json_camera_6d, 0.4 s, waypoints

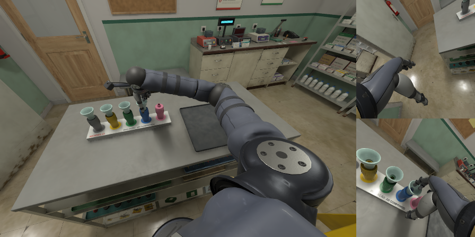R -184 -71 636, 0 71 70, -26 -68 68, 78, tips 15 0 125, 27 93 126, 4 93 126, -10 40 66, -21 39 59. L -579 330 69, 0 71 70, 65 53 -54, 96, tips 15 12 123, 21 -106 124, 4 -106 125, -13 -107 122, -28 -104 102. Base. Head -41 45. Camera 578, 0 -71 -70
{"right": {"position": [-0.184, -0.071, 0.636], "rotation": [-0.965, 0.182, -0.190, -0.263, -0.680, 0.684], "gripper": 0.078, "thumb": [0.015, 0.000, 0.125], "index": [0.027, 0.093, 0.126], "middle": [0.004, 0.093, 0.126], "ring": [-0.010, 0.040, 0.066], "little": [-0.021, 0.039, 0.059]}, "left": {"position": [-0.579, 0.330, 0.069], "rotation": [0.760, -0.457, 0.462, 0.650, 0.534, -0.540], "gripper": 0.096, "thumb": [0.015, 0.012, 0.123], "index": [0.021, -0.106, 0.124], "middle": [0.004, -0.106, 0.125], "ring": [-0.013, -0.107, 0.122], "little": [-0.028, -0.104, 0.102]}, "base": [0.000, 0.000, 0.000], "head": [-0.708, 0.781]}

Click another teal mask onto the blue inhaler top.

{"right": {"position": [-0.194, -0.101, 0.658], "rotation": [-0.965, 0.183, -0.189, -0.263, -0.678, 0.686], "gripper": 0.079, "thumb": [0.015, -0.001, 0.125], "index": [0.025, 0.093, 0.125], "middle": [0.005, 0.094, 0.126], "ring": [-0.010, 0.040, 0.066], "little": [-0.022, 0.039, 0.059]}, "left": {"position": [-0.579, 0.330, 0.069], "rotation": [0.760, -0.457, 0.462, 0.650, 0.534, -0.541], "gripper": 0.096, "thumb": [0.015, 0.012, 0.123], "index": [0.021, -0.106, 0.124], "middle": [0.004, -0.106, 0.125], "ring": [-0.013, -0.107, 0.122], "little": [-0.028, -0.104, 0.102]}, "base": [0.000, 0.000, 0.000], "head": [-0.704, 0.781]}
